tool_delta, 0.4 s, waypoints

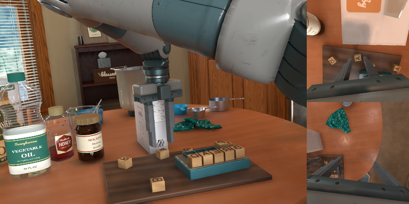R 319 78 1007, 0 100 0, 100 0 8, 128. L 1 281 870, 0 100 0, 88 0 47, 46. Camera 345, -2 19 98, 100 8 0

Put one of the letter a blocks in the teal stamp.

R500500500500500500500 L500500529500500500500
